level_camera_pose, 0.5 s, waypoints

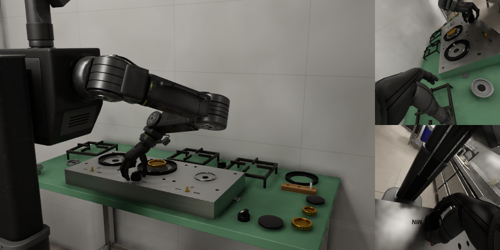R -186 443 1146, -2 100 0, -88 -2 -47, 47, tips 12 9 105, 20 69 105, 5 69 105, -8 34 55, -18 33 49. L -496 370 1500, 0 100 0, -100 0 -2, 80, tips 13 7 104, 20 -86 105, 5 -86 105, -9 -34 55, -18 -32 50. Base. Camera 521, 0 22 97, 100 1 0
R454611536498600500412498453047t500500500i500500500m500500500r500500500l500500500 L376592625500600500400500498080t500500500i500500500m500500500r500500500l500500500 B500500500

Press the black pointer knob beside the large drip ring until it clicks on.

R454604536498600500409498459037t500502500i500499500m500499500r500500499 L376592625500600500400500498081
